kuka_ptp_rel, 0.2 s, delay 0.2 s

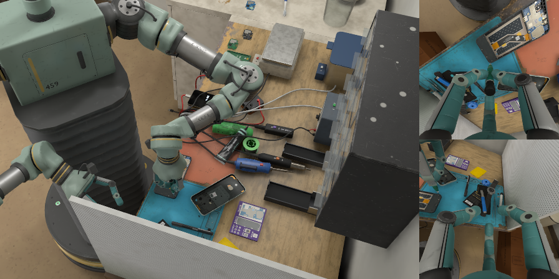R joints 78 31 -126 142 15 -94 -131, 411 -30 141, 71 50 -50, 49 -86 -15, 36, tips 0 -26 146, 23 13 147, -22 12 146. L joints 69 40 -86 123 107 -111 71, 390 157 92, 0 0 -100, -68 74 0, 6, tips 0 14 146, 9 -5 147, -8 -3 146. Torso joints 377. Base. Camera 1015 -79 1259, -50 29 -82, 48 87 1

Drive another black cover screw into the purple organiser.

R: GRIP(35.7)
L: PTP_REL {A1 1.87, A2 0.12, A3 -2.41, A4 -0.17, A5 -0.48, A6 2.47, A7 23.58}
L: GRIP(34.3)
